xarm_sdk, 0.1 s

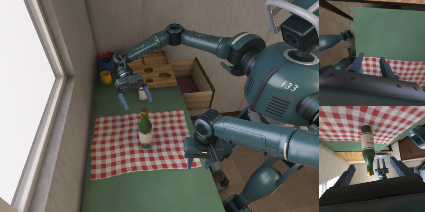R 508 -247 972, -8 85 -53, -98 -16 -10, 102. L 414 72 927, 1 0 -100, 90 -43 0, 47. Base. Camera 691 351 1544, -31 -66 -69, -91 41 1
right.set_servo_cartesian([508.0, -247.5, 971.8, -169.1, 57.6, -71.6])
right.set_gripper_position(788)
left.set_servo_cartesian([414.1, 71.7, 926.8, 179.7, -0.4, 64.6])
left.set_gripper_position(364)
base.move(0.0, 0.0, 0.0)

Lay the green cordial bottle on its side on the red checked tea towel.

right.set_servo_cartesian([511.4, -236.0, 939.9, -175.9, 62.9, -84.5])
left.set_servo_cartesian([400.8, 55.4, 908.8, 179.7, -0.4, 71.6])
left.set_gripper_position(326)
base.move(-0.3, -0.1, 0.0)
